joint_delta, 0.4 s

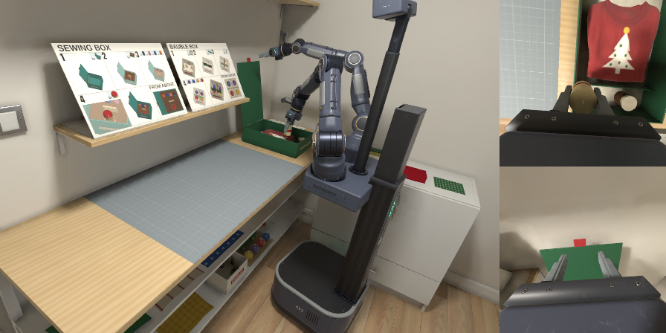R joints -8 29 12 60 -42 29 18, 730 -165 517, 93 13 -34, 13 -99 0, 59. L joints -60 50 -25 91 -9 48 54, 443 -89 155, 22 3 -97, 14 -99 0, 41. Torso joints 556. Base. Camera -371 1301 684, 54 -71 -45, -76 -64 9

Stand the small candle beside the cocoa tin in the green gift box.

L469528509467511521535490
